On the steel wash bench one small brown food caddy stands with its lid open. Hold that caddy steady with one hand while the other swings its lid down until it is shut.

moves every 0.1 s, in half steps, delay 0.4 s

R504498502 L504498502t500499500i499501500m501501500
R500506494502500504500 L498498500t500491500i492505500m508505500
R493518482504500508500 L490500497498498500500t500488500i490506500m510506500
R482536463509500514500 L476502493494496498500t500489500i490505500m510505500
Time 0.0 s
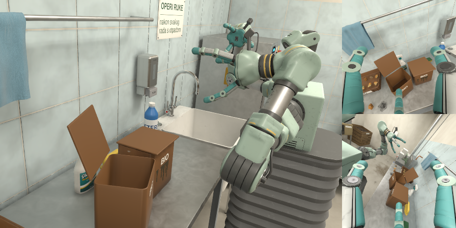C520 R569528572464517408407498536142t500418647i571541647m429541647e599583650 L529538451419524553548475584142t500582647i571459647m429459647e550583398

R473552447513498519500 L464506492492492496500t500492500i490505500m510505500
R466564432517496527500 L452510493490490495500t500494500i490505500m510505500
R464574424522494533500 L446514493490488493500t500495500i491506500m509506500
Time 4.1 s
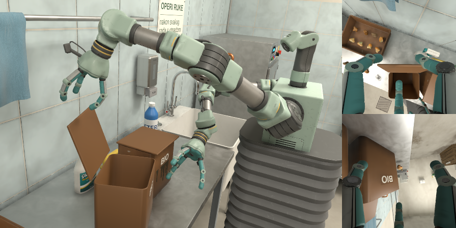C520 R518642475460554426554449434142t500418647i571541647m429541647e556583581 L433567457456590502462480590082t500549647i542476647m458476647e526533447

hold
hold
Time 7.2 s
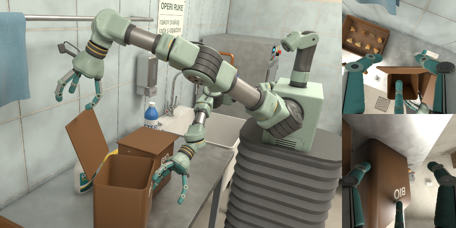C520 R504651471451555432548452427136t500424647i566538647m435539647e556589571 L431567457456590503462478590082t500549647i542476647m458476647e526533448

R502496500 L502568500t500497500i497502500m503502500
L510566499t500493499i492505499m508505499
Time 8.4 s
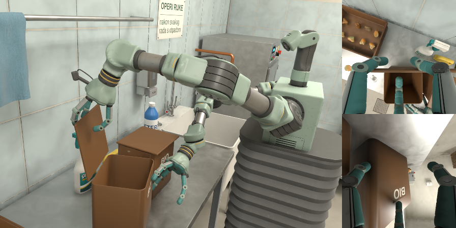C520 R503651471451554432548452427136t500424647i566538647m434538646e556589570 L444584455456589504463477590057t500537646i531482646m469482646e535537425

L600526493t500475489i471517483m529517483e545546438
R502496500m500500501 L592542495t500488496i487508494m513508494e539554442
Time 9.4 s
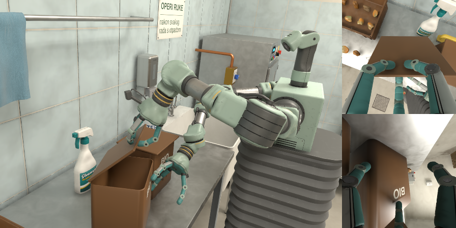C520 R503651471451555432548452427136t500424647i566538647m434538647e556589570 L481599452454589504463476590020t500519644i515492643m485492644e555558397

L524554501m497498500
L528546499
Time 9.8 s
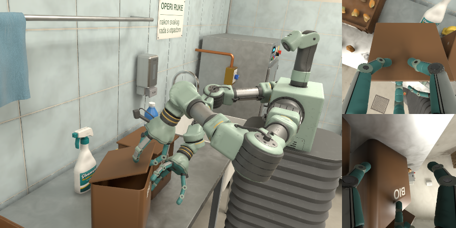C520 R503651471451555432548452427136t500424647i566538647m434538647e556589570 L486611451453588504463476590043t500530647i525486647m475486647e555573395

R502496500m500500499 L526526497
L518524499
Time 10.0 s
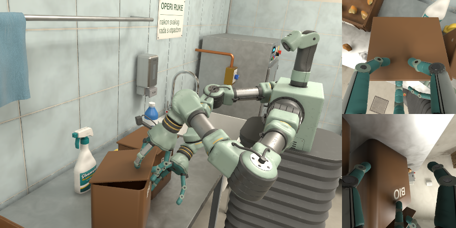C520 R503652471451555432548452427136t500424647i566538647m434538647e556589570 L488617451453588504463476590048t500532647i528484646m473484647e555588395

L510524499
Rt500501500 L506524502i498499501
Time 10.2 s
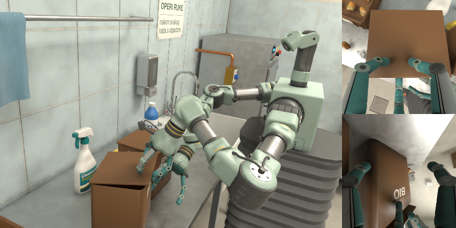C520 R503651471451555432548452427136t500424647i566538647m434538647e556589570 L491621451453588504463476590048t500532647i528484646m473484647e557594395

L506524502i497498501
hold
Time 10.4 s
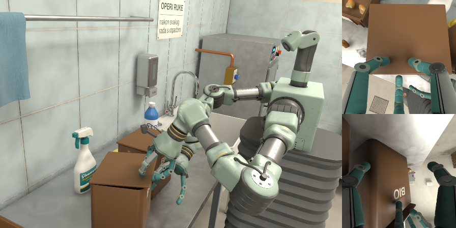C520 R503651470451555432548452427136t500423646i566538647m435538646e556589570 L492622451452588504464476590049t500532647i530485646m473484647e558596395

Li496497500
Lt500498500i495497500
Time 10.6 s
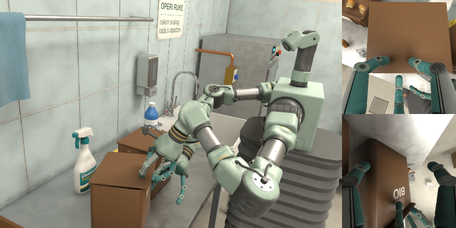C520 R503651470451555432548452427136t500423646i566538647m434538646e556589569 L492623451451587504464475590049t500533647i530486646m473484647e559598395

Rm500500501 Li495496500
Li494496500
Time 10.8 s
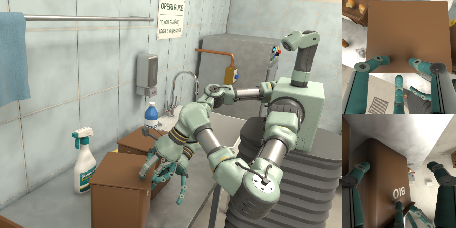C520 R503651470451555432548452427136t500424646i566538647m434538646e556589569 L492624451451587504464475590050t500533647i530486647m473484647e559598395

Rt500497501i503502500m497502501 Lt500503500i498493500m496497500
R508496504t500494500i505503500m495503500 L508508500t500513500i507488500m488493500
R516494505500498500500 L514498499t500525500i517482500m482490500
R527488513500496500500 L520480499t500535499i527475499m478487500
R537482516500494500500 L524460499t500527499i533473496m477487500
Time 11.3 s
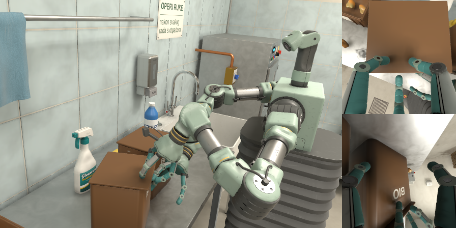C520 R503651470451555432548452427136t500424646i566538647m434538647e556589569 L492624451451587504464475590049t500533647i530485647m473484647e559599395

R549476521500492502500 L530438498t500520500i528484497m476486499
R558472527500488502500 L534426500t500516500i516496500m481489499
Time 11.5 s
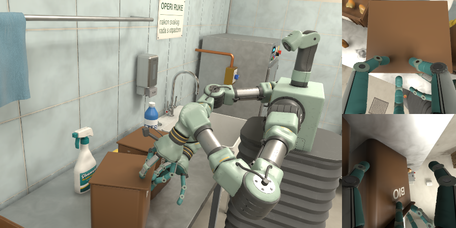C520 R503651470451555432548452427142t500420647i569540647m431540647e556589569 L492624451451587504464475590056t500536646i532485646m468481647e559599395

R562468531500486500500 L534418500t500509501i505503502
R560466533500484500500 L532418500t500504500i499504502
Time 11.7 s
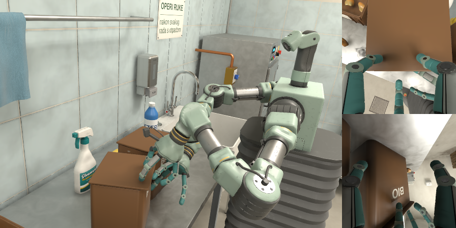C520 R505651471452555432548452427142t500418646i571541647m429541646e556588573 L494623451453588504463476590105t500563646i551466647m452472648e559597395

R558464531498484500500 L528418499
R556464529498482500500 L528420497
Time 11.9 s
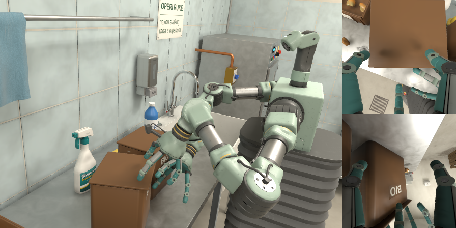C520 R509649473453555430550452428142t500418646i571541647m429541646e556587577 L496618450453588504463476590139t500576646i570455644m437463647e559594394

R554462529500484500500 L528418497
R552460531500484500500 L526418499
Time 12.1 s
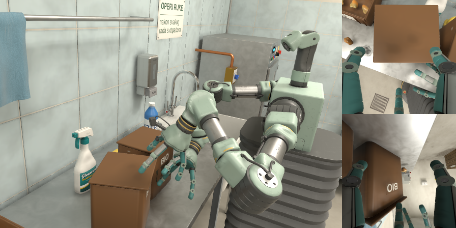C520 R514646476456555428554452431142t500418646i571541647m429541647e556584581 L499611450453588504463476590142t500582647i573458646m429459647e558590394

R548462529500488500500 L524424499
R542464528500490500500 L522432501
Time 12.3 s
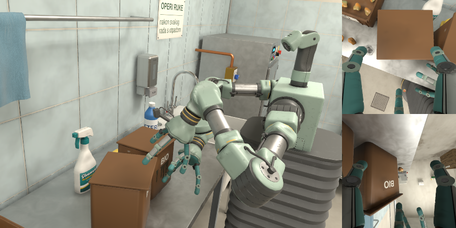C520 R519643478460554426557452433142t500418646i571541647m429541647e557582586 L501604450453588504463476590142t500582647i571459646m429459647e557586394

R533472522500492500500 L518446499
R525478515 L514460499
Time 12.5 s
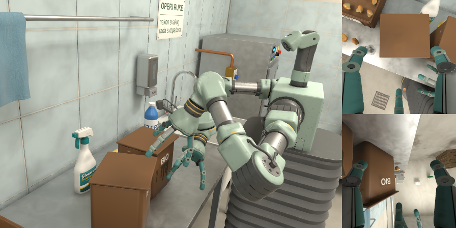C520 R522641480463554425559452436142t500418646i571541647m429541647e557580587 L503599450453588504463476590142t500582646i571459646m429459647e557584394

R515486509 L508476500
hold
